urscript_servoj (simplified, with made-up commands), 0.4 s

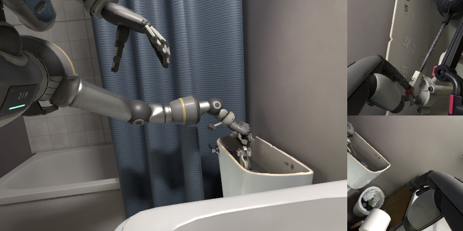R joints 158 18 -74 130 -91 106 -70, 524 28 1037, 0 0 -100, 100 0 0, 81, tips 13 -10 103, 18 89 104, 3 90 105, -11 90 102, -24 88 86. L joints 93 37 -30 47 64 -51 -62, 889 412 697, 26 28 -93, -74 67 -1, 3, tips 12 -28 104, 13 -50 105, 6 -37 53, -8 -36 47, -18 -35 43. Torso joints 74. Camera 545 -427 1017, 8 98 -19, 99 -10 -10
right: servoj([2.7605, 0.3221, -1.2959, 2.2617, -1.5796, 1.8509, -1.2282])
right: rq_move(0)
right: set_thumb([0.013, -0.010, 0.103])
right: set_index([0.018, 0.089, 0.104])
right: set_middle([0.003, 0.090, 0.105])
right: set_ring([-0.011, 0.090, 0.102])
right: set_little([-0.024, 0.088, 0.086])
left: servoj([1.6194, 0.6371, -0.5187, 0.8235, 1.1200, -0.8975, -1.0895])
left: rq_move(246)
left: set_thumb([0.012, -0.028, 0.104])
left: set_index([0.013, -0.050, 0.105])
left: set_middle([0.006, -0.037, 0.053])
left: set_ring([-0.008, -0.036, 0.047])
left: set_little([-0.018, -0.035, 0.043])
set_torso([0.074])

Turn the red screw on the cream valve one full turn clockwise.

right: servoj([2.7589, 0.3223, -1.2971, 2.2622, -1.5805, 1.8502, -1.2280])
left: servoj([1.5926, 0.5146, -0.3467, 0.8806, 0.4685, -1.0148, -0.0247])
left: rq_move(244)
left: set_ring([-0.009, -0.035, 0.047])
left: set_little([-0.018, -0.034, 0.043])
